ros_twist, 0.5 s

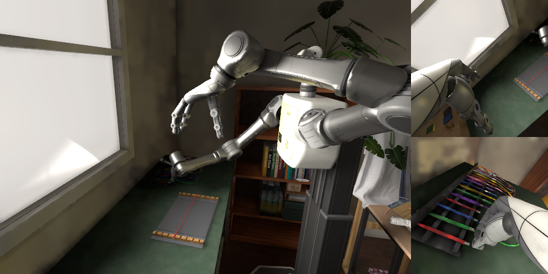R 681 -337 24, 25 -5 -97, -20 -98 0, 0, tips 18 43 123, 19 58 124, 7 48 68, -11 47 61. L 481 381 548, 0 0 -100, -94 34 0, 104, tips 9 10 133, 25 -112 135, 6 -113 135, -11 -113 131. Base. Camera 451 1007 718, 2 -96 -29, -100 -3 2

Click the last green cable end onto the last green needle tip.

right_twist: {linear: {x: 0.006, y: -0.001, z: 0.001}, angular: {x: 0.00, y: 0.00, z: 0.00}}
right_gripper: {position: 0.000}
right_thumb: {thumb_x: 0.000, thumb_y: -0.001, thumb_z: 0.002}
right_index: {index_x: 0.000, index_y: 0.000, index_z: 0.000}
right_middle: {middle_x: 0.000, middle_y: 0.000, middle_z: 0.000}
right_ring: {ring_x: 0.000, ring_y: 0.000, ring_z: 0.000}
left_twist: {linear: {x: 0.000, y: 0.000, z: 0.000}, angular: {x: 0.00, y: 0.00, z: 0.00}}
left_gripper: {position: 0.104}
left_thumb: {thumb_x: 0.000, thumb_y: 0.000, thumb_z: 0.000}
left_index: {index_x: 0.000, index_y: 0.000, index_z: 0.000}
left_middle: {middle_x: 0.000, middle_y: 0.000, middle_z: 0.000}
left_ring: {ring_x: 0.000, ring_y: 0.000, ring_z: 0.000}
cmd_vel: {linear: {x: -0.001, y: 0.000}, angular: {z: -0.001}}
